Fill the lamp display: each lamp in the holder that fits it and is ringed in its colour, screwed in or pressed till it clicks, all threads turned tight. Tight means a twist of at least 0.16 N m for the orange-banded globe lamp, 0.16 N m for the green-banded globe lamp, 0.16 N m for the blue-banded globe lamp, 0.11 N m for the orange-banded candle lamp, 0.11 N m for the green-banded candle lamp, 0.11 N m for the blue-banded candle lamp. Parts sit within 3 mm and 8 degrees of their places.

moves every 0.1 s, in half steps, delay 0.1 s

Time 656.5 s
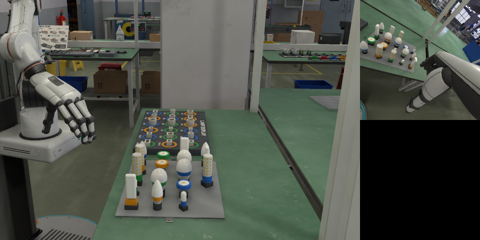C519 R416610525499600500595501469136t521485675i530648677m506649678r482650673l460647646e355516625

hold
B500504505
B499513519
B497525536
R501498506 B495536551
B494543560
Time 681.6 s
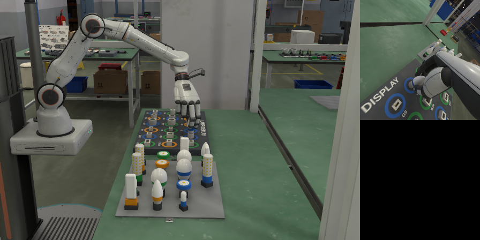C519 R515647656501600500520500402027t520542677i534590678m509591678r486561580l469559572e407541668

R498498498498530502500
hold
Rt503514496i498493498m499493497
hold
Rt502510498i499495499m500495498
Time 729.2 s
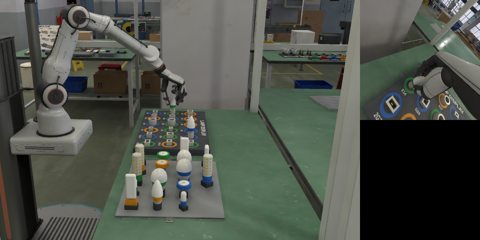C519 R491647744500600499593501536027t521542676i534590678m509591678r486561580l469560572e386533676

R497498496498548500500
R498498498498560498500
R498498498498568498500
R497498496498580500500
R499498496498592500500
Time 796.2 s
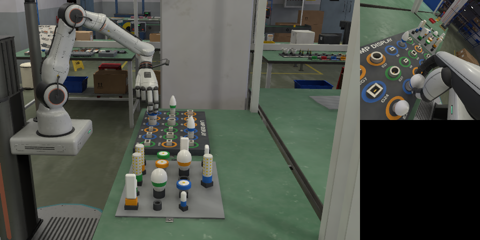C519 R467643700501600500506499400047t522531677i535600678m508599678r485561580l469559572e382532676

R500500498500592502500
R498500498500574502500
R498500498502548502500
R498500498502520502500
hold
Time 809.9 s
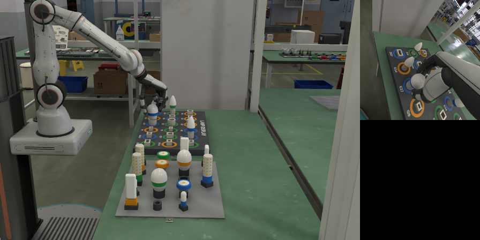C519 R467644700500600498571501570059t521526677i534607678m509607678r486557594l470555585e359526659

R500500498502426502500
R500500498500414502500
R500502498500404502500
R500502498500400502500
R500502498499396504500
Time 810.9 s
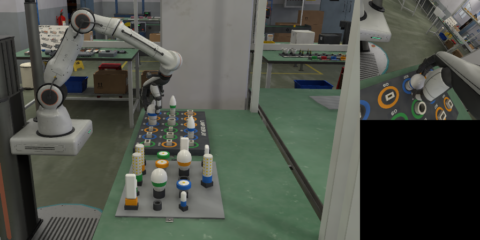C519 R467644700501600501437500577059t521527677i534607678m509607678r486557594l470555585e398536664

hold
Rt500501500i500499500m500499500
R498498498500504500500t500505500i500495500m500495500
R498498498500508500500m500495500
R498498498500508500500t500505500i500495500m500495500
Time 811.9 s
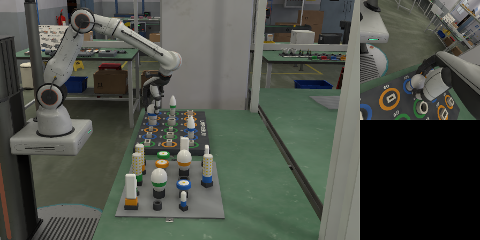C519 R467644700499600499444500583049t521529677i534599678m509601678r486557594l470555585e398536663

R498498498500552500500i499490498m499489497r500500496l501501496
R498498498502582500500i498488498m499488497r500500496l501501496
R498498498502600498500r500500496
R498498498499604496500r500501496l500501497
R498498498499598496500r500501496l500501497
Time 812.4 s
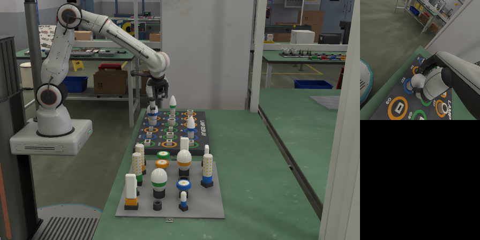C519 R467645700498600499499501600046t521532676i534600678m508600678r486557587l470557578e384530660

R497498496499586496500
R497498496499574496500r499501496l500501497
R497498496499562496500
R497498496497554496500
R497500496498544498500r500502498l500501499
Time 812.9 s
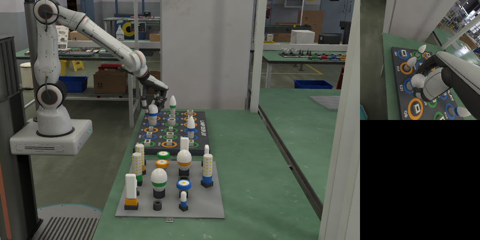C519 R467645700498600500569501572046t521533677i534600678m508601678r486558581l469559574e361526659

R497500496498538498500
R497500496498532498500
R497500496498530498500
R497498496498528500500
R497500496498524500500
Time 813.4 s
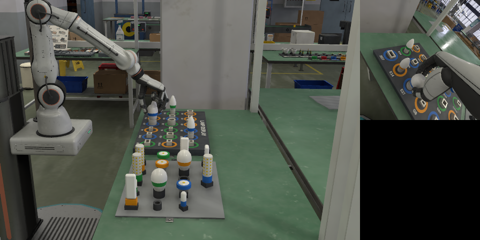C519 R467645700499600500590501543046t522533677i534600678m508601678r486560580l469560573e354527657

R499500496498524500500
R497500496498524500500t499521495i499488497r499501499
R497500496498526500500
R497500496498530500500
R497500496498534500500
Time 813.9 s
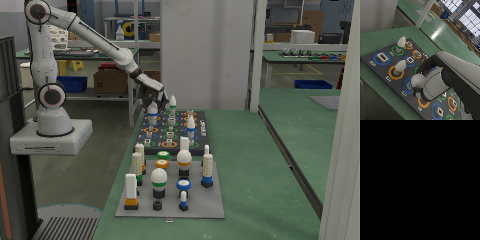C519 R467645700499600500598501517046t521533677i534600678m509601678r485561579l469560572e353527656

R497500496498538500500
R497500496498548500500
R497500496498560500500
R497498496498570500500
R499498496498584502500
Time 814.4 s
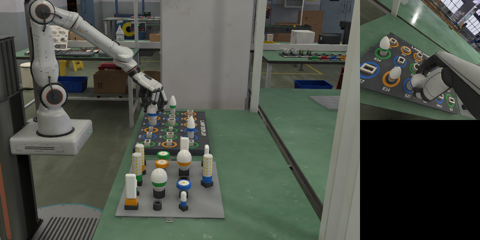C519 R467645700500600500596500472046t521533677i534600678m509601678r485561579l469560572e359526659

R499500496498596502500
R497498496496602503500
R497498496496598503500
R497500496498586502500
R497498496500572502500
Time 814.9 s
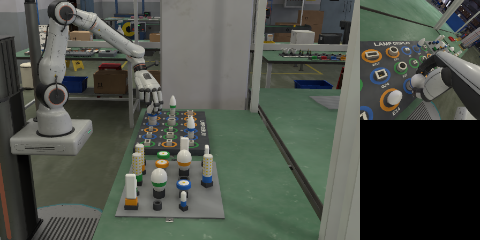C519 R468645700501600500539499408046t521532677i534600678m509600678r485561579l469560572e379530674

R497498496500558502500
R496498497500546502500
R496498497500542502500
R496498497500542502500
R496498497500542502500t504523495i497490498m500489496r500501500
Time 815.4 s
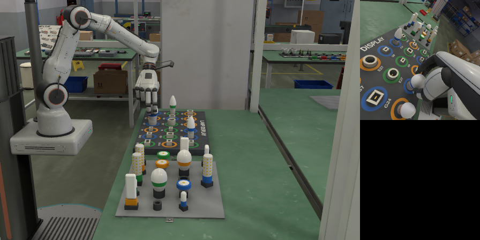C519 R468645700501600500495500400046t518532676i535599678m509600678r485561579l469560572e388534679

R496498497500536502500
R496498497500526502500t507523495
R496498497500520502500
R497498496502516502500t510523496
R500498498500492500500
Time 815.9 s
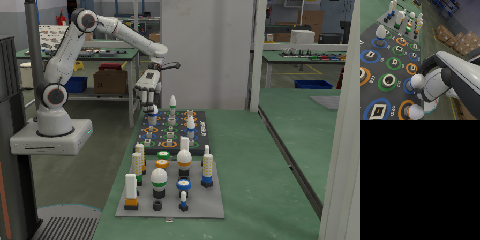C519 R467645700500600499466499406046t515532676i534599678m509599678r485561579l469560572e394537682

Rt512523495i498489497
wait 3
R501500496t505511498i499494499m500495499
R501502496t499500500i500500501m500499500
Rt500499500i500501500m500501500
Rt501499500i500502500m500502500
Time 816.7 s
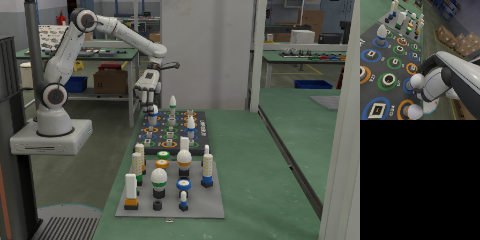C519 R467645700500600499470499405048t517530676i535601679m509599678r485561579l469560572e394537682

Rt501499500i500502500m500503500
R500500498t501498500i500503500m500503500
Rt502496500i500504500m500505500r500497504l501497503
Rt503497500i499503500r501496505l500498504
Rr500498508l501497508
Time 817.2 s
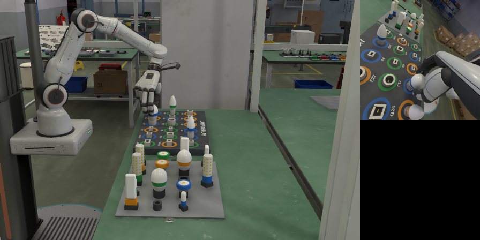C519 R467645700500600499470499405055t518528676i535604678m509604678r486560581l469559573e394537682

R498486498t502497500i499504500m500504500r500499506l501499505
R499464496502500500500t501496500i500505500m500505500
R501442480502494500500r500500503l501500502
R504430455500486500500t501498500r500500503l500500502
R505436431500478500500r500500503l500500502
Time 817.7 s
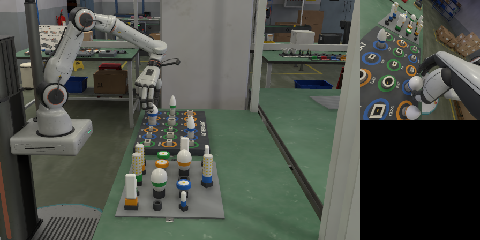C519 R468637697500600500473500404067t521522676i534610678m509611678r486557590l470556581e389534677

R508456410500472500500r500500503l500500502
R510476396498468500500
R510490394498468500500l501499502
R510496392498466498500
R512500390498466498500
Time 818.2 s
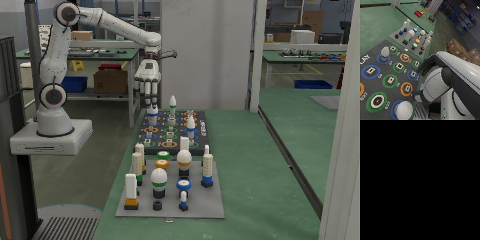C519 R470628675500600500497500400068t521522676i534611678m509611678r486557593l469556584e378529667

R512500392498466498500
R510502392498466498500
R510502392498466498500
R510500394498466498500
R512500392497466496500
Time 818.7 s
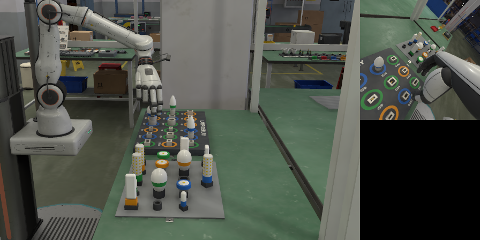C519 R474629646499600501529501404068t521522676i534611678m509611678r486557594l470555585e364527659

R512500393497468496500
R510502392496468499500
R510500394496466497500
R512502392497466496500
R512502392500466498500
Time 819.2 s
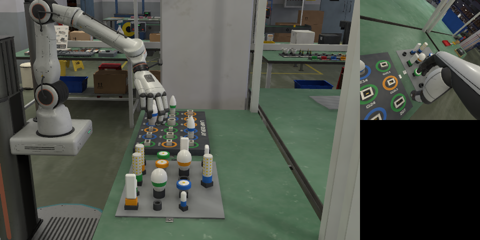C519 R477629617498600501558502419068t521522676i534611678m509611678r486557594l470555585e360526658

R511500398498468498500
R510500406497472496500
R509500414497476496500
R509500418497476496500
R509500418497476496500
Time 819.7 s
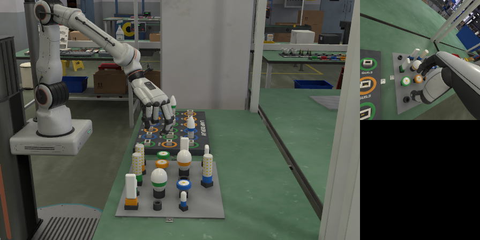C519 R480630591498600501579502439068t521522676i534611678m509611678r486557594l470555585e367527654

R509500416500476498500
R509502416500474498500
R508502410500472498500
R510502406500470498500
R511502400500468498500
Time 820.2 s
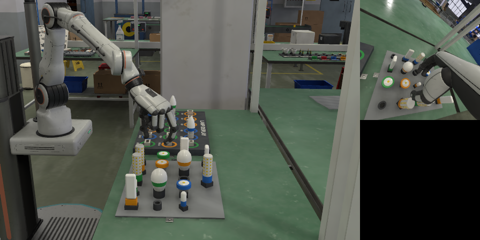C519 R482631568498600501592502461068t521522676i534611678m509611678r486557594l470555585e378530641

R512504395500468498500
R510508396498468498500
R510518406498470498500
R508528420500474498500
R505532447500484498500
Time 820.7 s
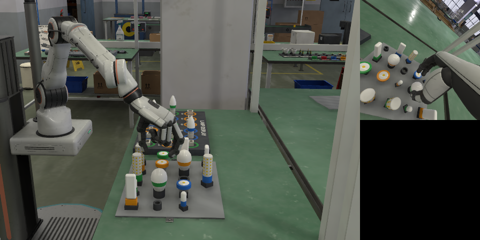C519 R486633541498600500600502491068t521522676i534611678m509611678r486557594l470555585e391543618

R501532474500492498500
R499520494
hold
hold
hold
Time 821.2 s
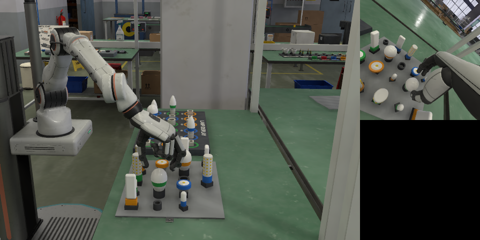C519 R487640533498600501600502499068t521522676i534611678m509611678r486557594l470555585e395551609

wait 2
R499498504
R499498506
hold
R499496504
hold
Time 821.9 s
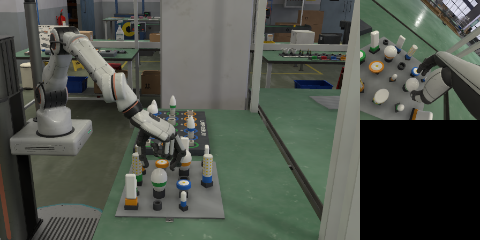C519 R487640534499600501600501499068t521522676i534611678m509611678r486557594l470555585e394550609

hold
R499522504498498498500t500504500i500495500m500496500
R497546504t500505500m500495500
R494554503t500505500i500494500
R496542501t500504500i500494500m500495500
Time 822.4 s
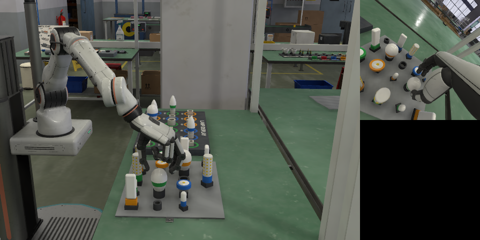C519 R487645534499600500600501500061t522525677i534607678m509608678r486557594l470555585e395551609

R498522502t500504500i500494500m500496500
R498508502i500494500m500495500
Rt500504500i500494500m500496500
Rt500499500i500499499m500496500
Rm500496500
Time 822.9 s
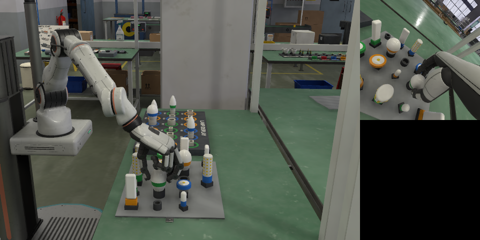C519 R486651534499600500600501500050t521529677i534599679m509601678r486557594l470555585e395552608

Rm500495500
Rt500506499i499497500m501500500l500500499
Rt501512499i499494500m500498499r500500497l500501497
R498494502t501517497i499492499m500495498r500500496l501501496
R498480502r500500496l501501496
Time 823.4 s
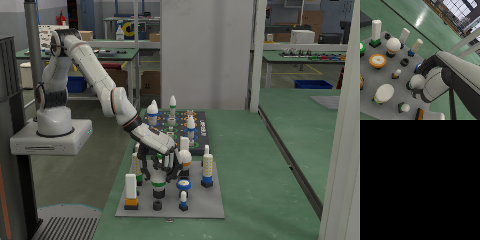C519 R486651534499600500600501500048t521529676i534599678m509599678r486557593l470555584e395552608

R499460504t501516497i499490498m500492498r500500496l501501496
R500432512500496500500r500500496l501501497
R500414528500490500500r500501496l500501497
R499422557500480500500r500501496l500501497
R501440585500468500500
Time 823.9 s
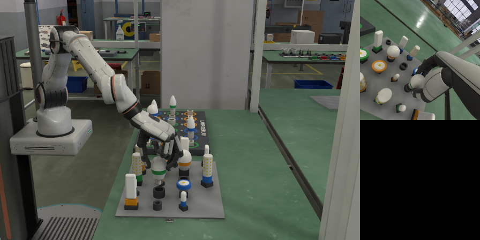C519 R486639537500600500600500503047t521530676i534599678m509599678r486557586l470557577e393549611

R503464598500462500500r499501496l500501497
R503480602502462502500
R502490605502462502500
R502496607502460502500r500502498l500501498
R502498605502460502500
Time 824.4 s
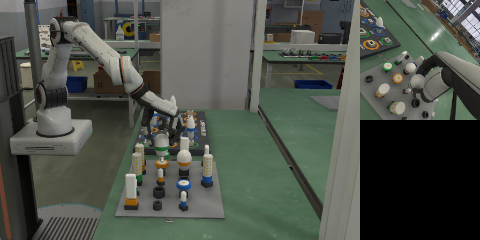C519 R487630561500600498594501535047t521530676i534598678m509599678r486559581l469559574e391541621

R502498607502460502500
R502498605502462502500
R502500605504462501500
R502500605504460501500
R501498603502462500500
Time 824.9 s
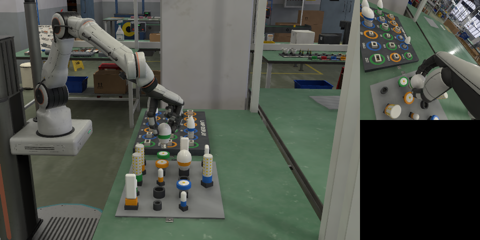C519 R488629589500600498575501566047t521530676i534598678m509599678r486560580l469560572e391538630

R502498605502462500500
R502498607504460501500
R501498603502462502500
R501500601502462502500
R501498603502462502500
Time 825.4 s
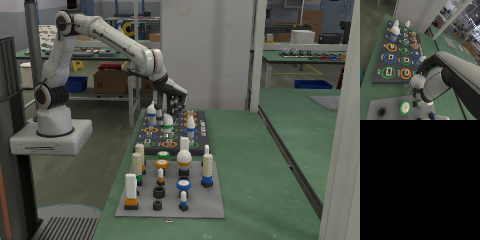C519 R489629616500600498547501588047t521530676i534598678m509599678r486560580l469560572e393536638

R502498605502462502500
R502498605502462500500
R501498603504462499500
R501498601504462501500
R501500603502462502500
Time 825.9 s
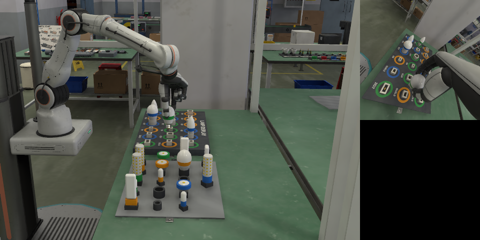C519 R490629644500600499513501599047t521530676i534598678m509598678r486560580l469560572e396536645

R501500603502462502500
R501498603502462500500
R501498601502462500500
R501498601502462500500t502515498r499501499
R501502599502462502500
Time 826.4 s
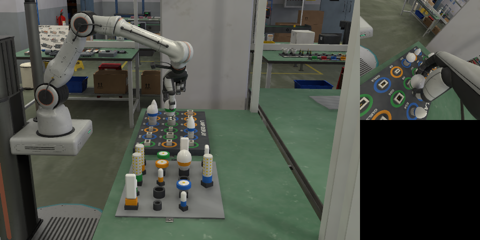C519 R490629672500600499476501597047t521530676i534598678m509598678r486560580l469560572e403539653

R501506597502464502500
R502516591502468500500
R500524579502472500500
R501532550502480500500
R499530522502490500500
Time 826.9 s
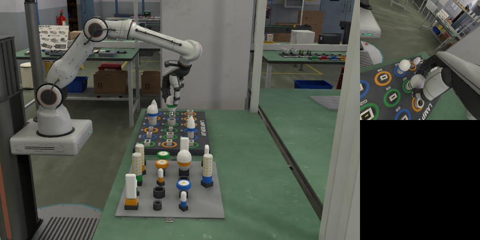C519 R491633697499600499446501584047t521530677i534598678m509598678r485561579l469560572e413545663

R499518504
R498504498
hold
hold
hold
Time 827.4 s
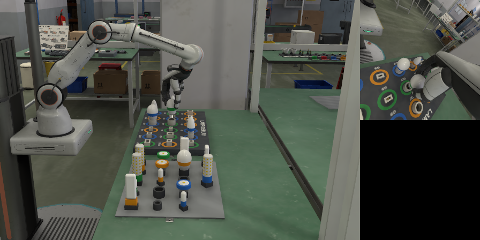C519 R491637700499600500442500582047t521530677i534598678m509598678r485561579l469560572e415547665

hold
R497498496
hold
R497498496
hold
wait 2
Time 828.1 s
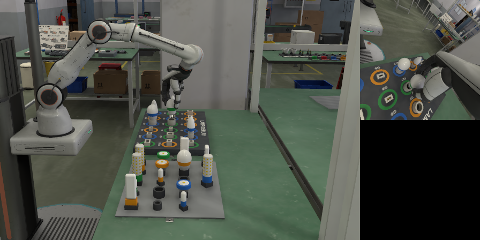C519 R491637700499600500443500582047t521530677i534598678m509598678r485561579l469560572e415547665

R498500500
R498504500498500500500
R498508500496500501500
R498510500
R498510498
R498510498
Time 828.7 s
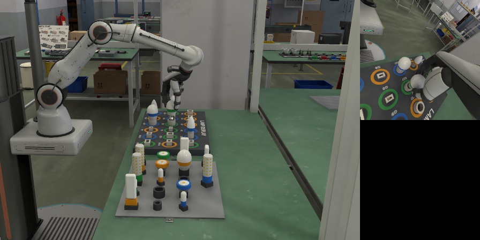C519 R491639700499600498443501582047t521530677i534598678m509598678r485561579l469560572e416547665

R498508498
R498508498
R498508498
R498510498
R498508498
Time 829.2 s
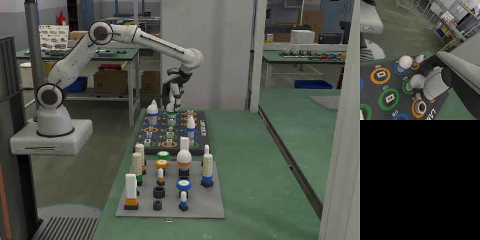C519 R491642700499600498443501582047t521530677i534598678m509598678r485561579l469560572e416548665

R498504498
hold
hold
R500500498502508500500
R499500496504518499500
R499500496504530497500
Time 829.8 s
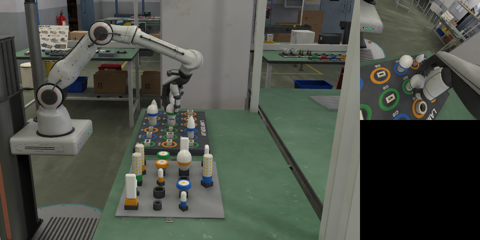C519 R491643700499600498444501583047t522530677i534598678m509598678r485561579l469560572e416548665

R500502498502544498500
R500502498500568498500
R499500496500590498500
R497500496502600498500
R497502496502598498500
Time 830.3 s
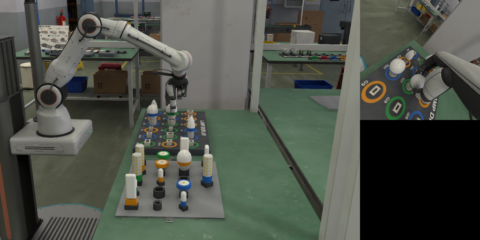C519 R491643700499600499494501600047t522530677i534598678m509598678r485561579l469560572e404539661

R497502496501590496500
R497500496499582496500
R497500496499572496500
R498502498499562496500
R496502499500554498500
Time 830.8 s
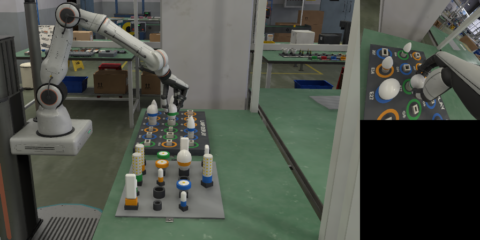C519 R491643700499600500568501574047t522530677i534598678m509598678r485561579l469560572e383530661

R496502499498544498500
R498502498498538498500
R498502498498534498500
R496502499498530498500
R496502499500528498500
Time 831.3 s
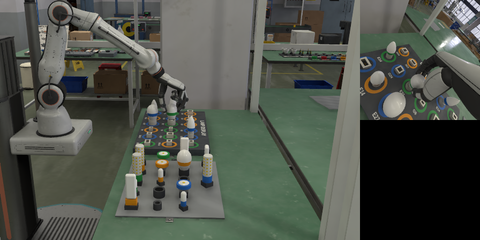C519 R491643700499600500592501539047t522530677i534598678m509598678r485561579l469560572e375528662

R498502498500526500500t502514498m499493498
R498502498498526500500
R496502499498530500500
R496502499498534500500
R498502498498538500500
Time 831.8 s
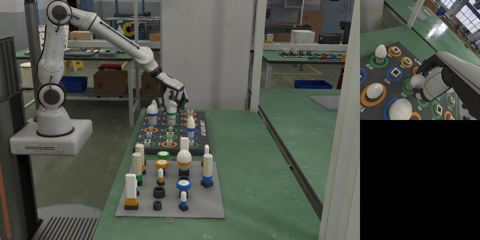C519 R491643700500600500599500514047t521530677i534598678m508598678r485561579l469560572e373528663

R498502498498544500500
R496502499498556500500
R496502499498570498500
R498502498498582498500
R498502498498592500500
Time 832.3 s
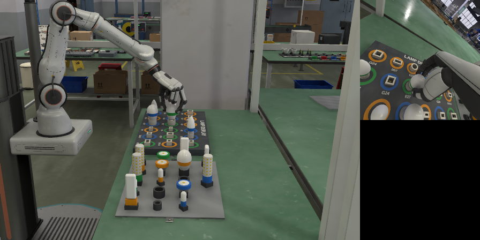C519 R491643700500600500594500467047t522530677i534599678m508598678r485561579l469560572e376529667

R498502498498598502500
R498502500498600502500
R498502500498600502500
R498502500498600502500
R498502500498600502500
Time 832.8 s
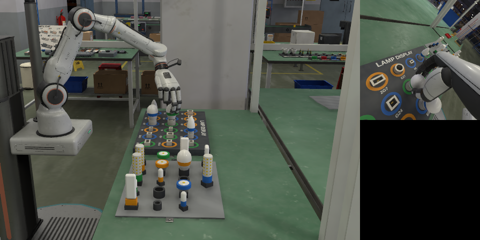C519 R491643700501600500532500405047t521530677i534598678m508598678r485561579l469560572e394537680

R498502500498602502500
R498502500500596502500
R500502500500582502500
R500502500500560502500
R500500500500532502500
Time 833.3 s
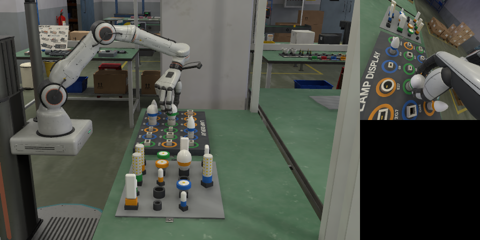C519 R491643700500600499447499415047t521530677i534598678m508598678r485561579l469560572e414552686

R498500500
hold
hold
R498498498500500500500
hold
hold
hold
R498498498
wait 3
R498500498500498500500t502512498i499491498m500494498
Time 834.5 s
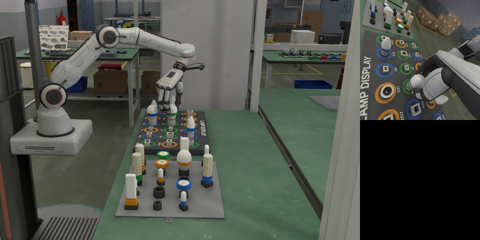C519 R491643700500600499436499423047t521530677i534598678m508598678r485561579l469560572e417554686

R500500500500496500500t501505499i500496499m500498499r501500500l499500500
R500500500500494502500t500499500i500501500m500501500
R500500500500492502500i500501500m500501500
R498500498500488500500t500498500i500501500m500501500
R498500498500480498500t500497500i500501500m500502500r499500500l501500500
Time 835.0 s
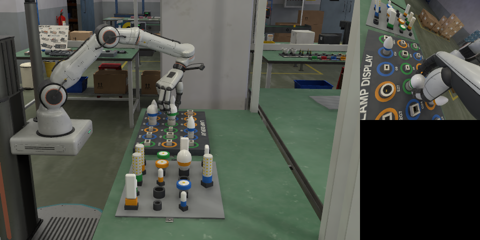C519 R491644700499600499440499420050t522529677i534601679m508600678r486561579l467560572e417554686

R498498498500468500500t500495500i500504500m500505500r499500501l501500501
R498496498500452500500i499506500m500506500r500496504l502498504
R497498496500430500500t500499500r500497509l502497508
R498496498500412498500t500501500i500502500r500499506l501498504
R498496498500404498500t500502500r500500503l501497505
